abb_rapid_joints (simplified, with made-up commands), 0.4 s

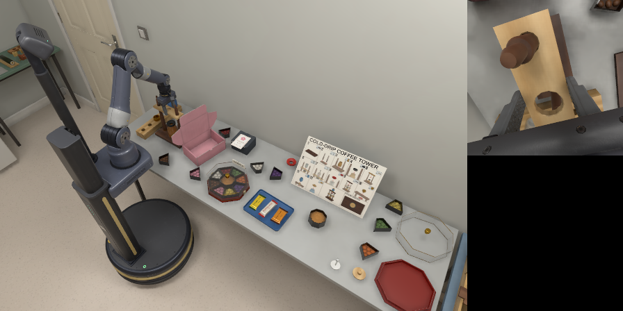R joints -11 39 93 0 47 102, 488 83 238, 0 0 -100, -100 1 0, 57. Torso joints 573. Base. Camera -505 -1186 1476, 53 42 -73, 59 -81 -4
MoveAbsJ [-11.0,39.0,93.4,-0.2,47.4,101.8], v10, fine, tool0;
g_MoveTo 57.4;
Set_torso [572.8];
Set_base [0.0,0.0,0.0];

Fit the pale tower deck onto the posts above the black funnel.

MoveAbsJ [-11.0,46.3,94.0,-0.2,39.4,101.8], v150, fine, tool0;
g_MoveTo 48.6;
Set_base [0.0,0.1,0.0];
